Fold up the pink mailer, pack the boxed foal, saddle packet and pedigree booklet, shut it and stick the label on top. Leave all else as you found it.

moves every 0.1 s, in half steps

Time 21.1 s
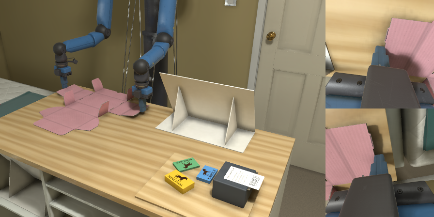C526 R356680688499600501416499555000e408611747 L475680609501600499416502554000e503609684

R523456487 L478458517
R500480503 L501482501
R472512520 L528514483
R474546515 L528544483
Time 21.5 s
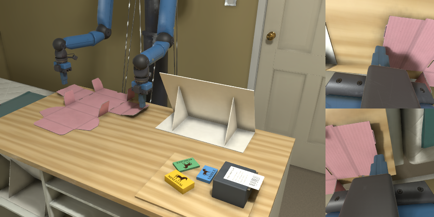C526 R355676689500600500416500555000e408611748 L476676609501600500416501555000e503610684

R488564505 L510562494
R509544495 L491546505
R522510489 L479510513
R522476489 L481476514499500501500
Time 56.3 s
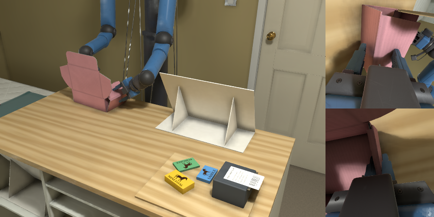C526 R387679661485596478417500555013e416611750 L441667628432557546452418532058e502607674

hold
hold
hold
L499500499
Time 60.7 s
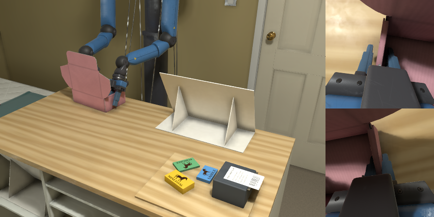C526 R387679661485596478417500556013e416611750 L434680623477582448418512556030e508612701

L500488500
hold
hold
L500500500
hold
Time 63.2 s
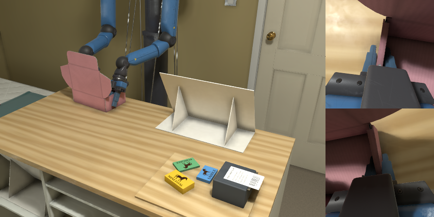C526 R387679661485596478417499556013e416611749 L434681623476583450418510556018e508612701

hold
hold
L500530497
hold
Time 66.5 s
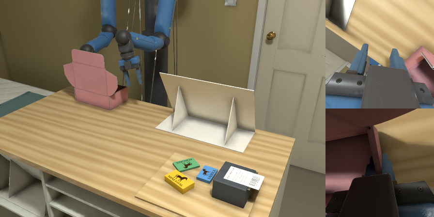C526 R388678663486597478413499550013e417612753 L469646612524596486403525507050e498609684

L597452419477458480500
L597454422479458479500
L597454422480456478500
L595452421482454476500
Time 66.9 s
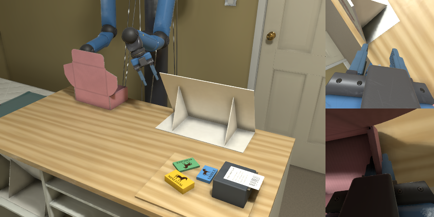C526 R388678663486597478413499550013e417612753 L490636594543589483412537471050e497606674

L594452422484454476500
L595452423487454477500
L595452426487452477500
L594452428489454478500
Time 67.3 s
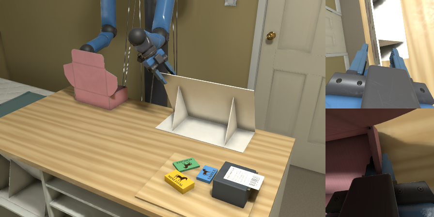C526 R388678663487597478413499550013e417612753 L511625577562578494436546438050e496597655

L594452428494458481500
L592452426498470486500
L590454423
L579476441499498499500
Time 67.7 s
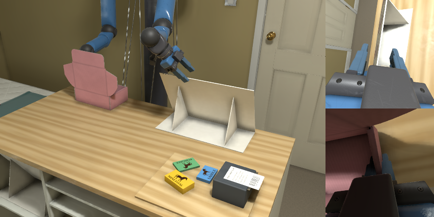C526 R388678663486597478413499550013e417612753 L531615560570571507457550425050e501581635

L560510474
L547536499
L542544505
L531534505499500501460
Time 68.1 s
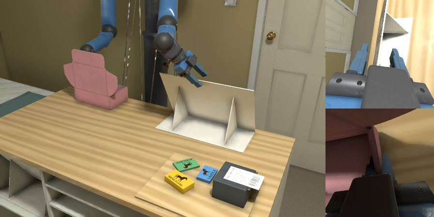C526 R388678663486597478413499550013e417612753 L543621557570571507457550425050e506579633

L514514501499500501460
L503502500500502500460
L500500500500502500460
L499500501500500500470
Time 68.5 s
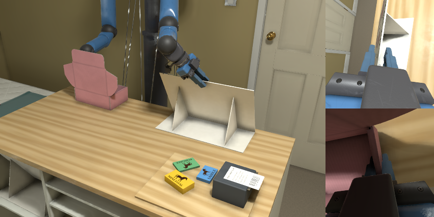C526 R388678663486597478413499550013e417612753 L544623557570571506456549425016e507580633

L499498501
hold
hold
L500496500
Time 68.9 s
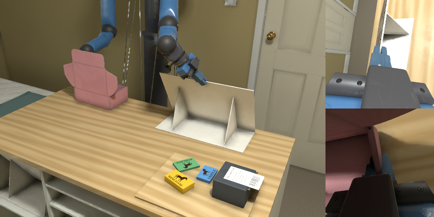C526 R388678663486597478413499550013e417612753 L544623557570571506457550425003e507579633

L501484501
L501470501
L500460500
L500464500
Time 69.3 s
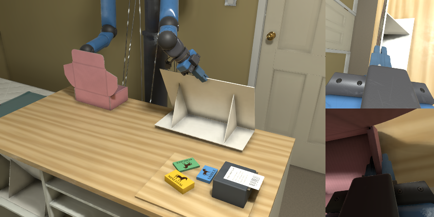C526 R389678663486597478413499550013e417612753 L544618557569572506456549425003e507579633

hold
hold
hold
hold
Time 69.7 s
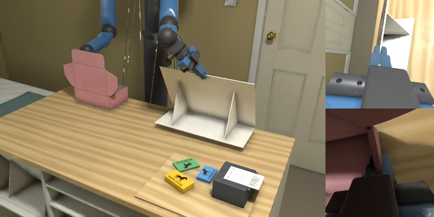C526 R388678663486597478413499550013e417612753 L544616557570572506456549425003e507579633

L500496503
L474496504501512499500
L427496506501530499500
L396498507501544499500
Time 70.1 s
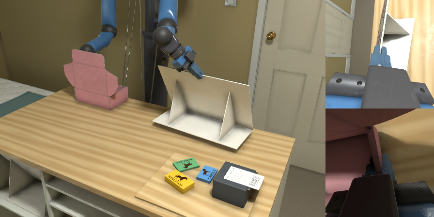C526 R389678663486597478413499550013e417612753 L537616557570572498448549430003e504584637

L389496508500548497500
L389496508500546497500
L390498509501546499500
L391500506503546500500
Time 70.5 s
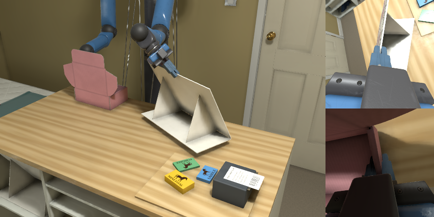C526 R388678663487597478413499550013e417612753 L512615559565571472426549454003e495593650

L391500506501546501500
L391498506500546500500
L389498508500548497500
L386498507501548499500
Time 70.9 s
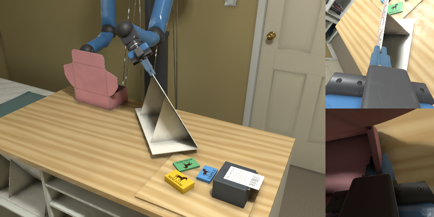C526 R389678663486597478413499550013e417612753 L487615561550571451414549485003e490598659

L386498507500546500500
L388498506500546500500
L389500508501546499500
L388496509500548500500
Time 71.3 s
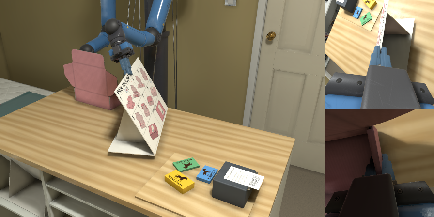C526 R388678663486597478413499550013e417612753 L461616562529572437415549517003e485599664

L385496509500548500500
L385498509499546499500
L385496509499546499500
L386498510500548500500
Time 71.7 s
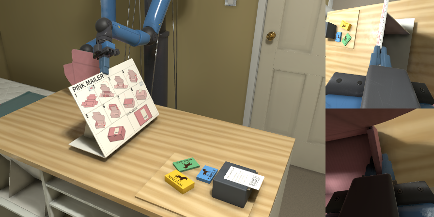C526 R388678663486597478413499550013e417612753 L435615565504571430426549546003e481598665

L386498510500548500500
L386496510500546500500
L386496510501546499500
L386496510499548499500
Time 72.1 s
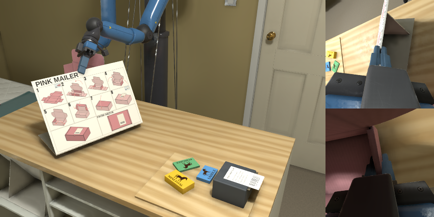C526 R388678663486597478413499550013e417612753 L409616567478572434449549571003e474594663

L387496512499548499500
L386496513500546500500
L386496513500546500500
L386496513499546499500
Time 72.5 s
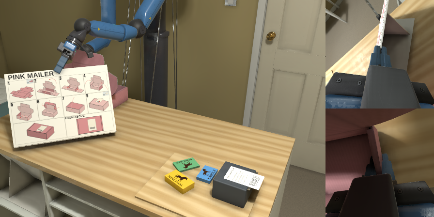C526 R388678663486597478413499550013e417612753 L383616570455571447478549584003e466586658

L386496513499546499500
L414504509500536500500
L464520505
L497530503500502497500
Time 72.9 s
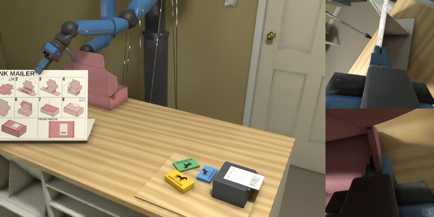C526 R388679663487597478413499550013e417612753 L365618573442571460500549587003e457574652

L506528500
L504516499
L503508500
L501506501499500499537
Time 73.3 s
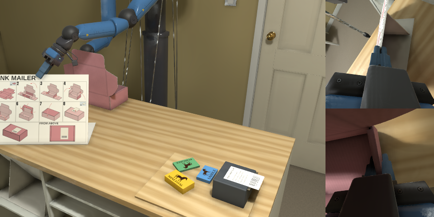C526 R389678663486597478413499550013e417612753 L365622573442571460500549587003e457574652

R500500500
L501502499
hold
hold
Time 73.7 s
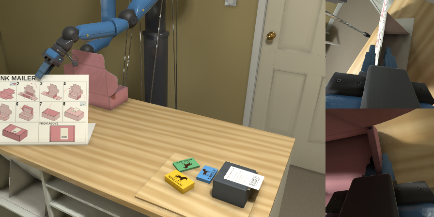C526 R388678663486597478413499550013e417612753 L365623573442571459500550587029e457574652

hold
hold
hold
L511488509
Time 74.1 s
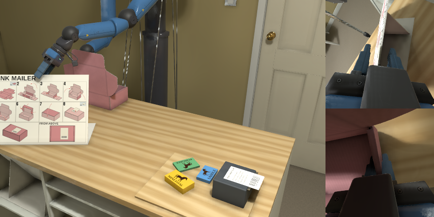C526 R388678663486597478413499550013e417612753 L365623573443571459500550587040e457574652

L531468520
L545454530
L559458533501498501500
L587476535504496499500
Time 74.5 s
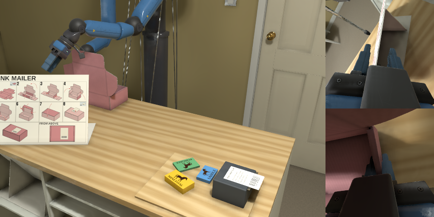C526 R388678663487597478413499550013e417612753 L375615578443571459499549587040e465586658

L610498536510488496530
L620512535519474494500
L623520533525464492500
L621520534528460489500
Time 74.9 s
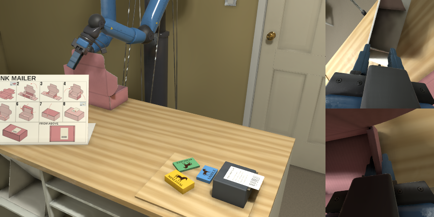C526 R389678663487597478413499550013e417612753 L401616586453578459486539591048e478598666

L623520536529458488500
L624522537529458490500
L624522537529458490500
L621524540529460488500
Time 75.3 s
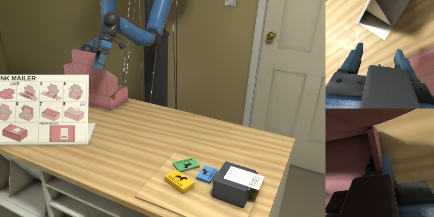C526 R388678663487597478413499550013e417612753 L428621594472590466459521589070e488603672

L613530549529460488500
L599544567530458489500
L585554580529458490500
L576560585525460492500
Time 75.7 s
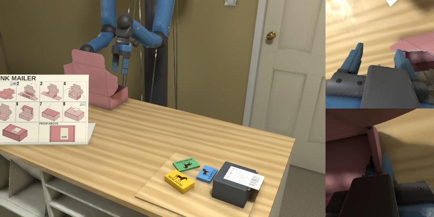C526 R389678663486597478413499550013e417612753 L451630607488597480434507575070e496608680

L570562588522460494500
L568560589519460497500
L558550574516466497500
L530526540509482498500
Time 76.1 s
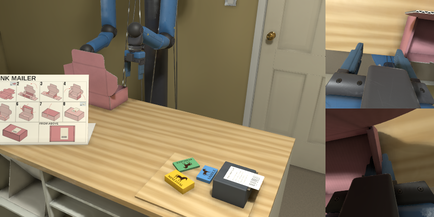C526 R389678663486597478413499550013e417612753 L466642625495599491415501553070e506611696

hold
hold
hold
hold
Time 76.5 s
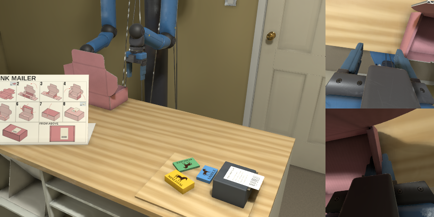C526 R388678663486597478413499550013e417612753 L466643627496600492414500552070e507611697

B500501500
B499504498
B498509495
B497514492
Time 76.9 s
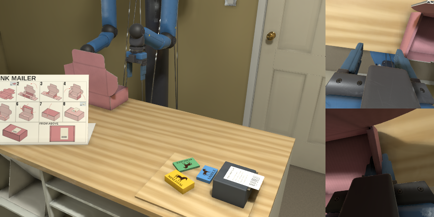C526 R389679663487597478414499551013e418612753 L467643626496600492415501552070e508611696

B496519490
B495523487
L504500499 B494528484
B494532481
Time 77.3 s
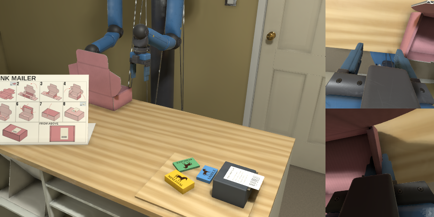C526 R396678663486597479416499554013e429612751 L472643623496600492417501556070e516611691

B493536479
B492539477
B491542475
B491545474
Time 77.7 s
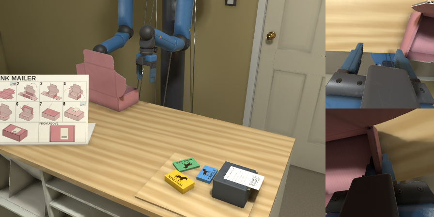C526 R407678663484597480420499560013e446612749 L480643617495600493421501562070e528611682

B491548472
B491550471
B490552470
B489553470
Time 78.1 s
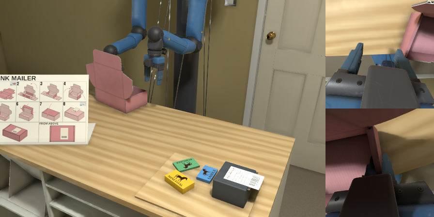C526 R421678661482597481426499567013e467612743 L490643609494600493427501568070e544611669

B489554469
B490554469
L500500500 B490553469
B490552469
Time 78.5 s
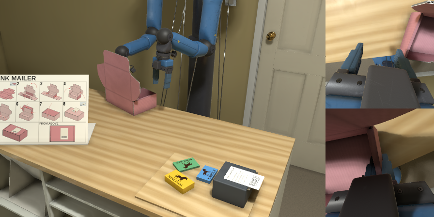C526 R436678658480597483433499574013e489612735 L499643600494600494434500575070e559611654

B490551470
B491549472
B491547473
B491545474
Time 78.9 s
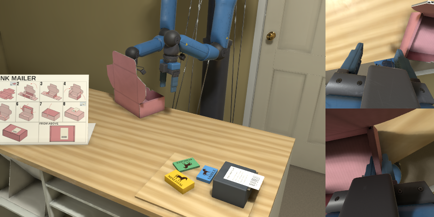C526 R449678654479597485439499580013e509612726 L507643590493600494441500581070e571611639

B491542476
B492538478
B493534480
B494530482
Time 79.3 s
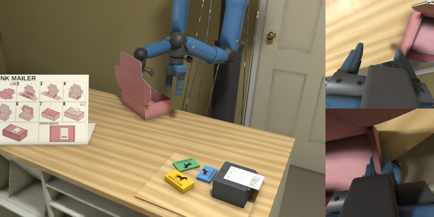C526 R459678649478597487445499584013e524612717 L513643582493600495447500585070e580611626

B495526485
B496522487
B496517490
B497511493
